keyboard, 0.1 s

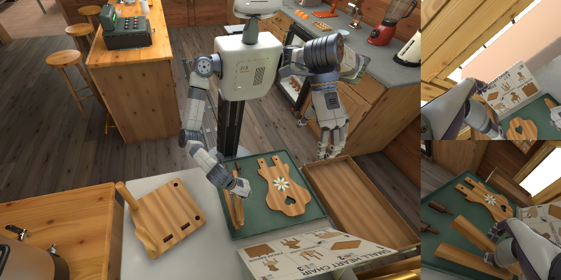R 115 824 402, -7 100 3, 99 7 10, 26, tips 14 27 125, 24 69 125, 4 68 124, -10 40 66, -21 39 59. L 276 415 360, 0 100 0, -23 0 97, 96, tips 15 12 123, 21 -106 124, 4 -106 125, -13 -107 122, -28 -104 102. Base. Camera 916, 0 76 65, 100 1 0

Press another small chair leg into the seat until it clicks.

R> a9 r10 s2 i3 e4 l3 x15
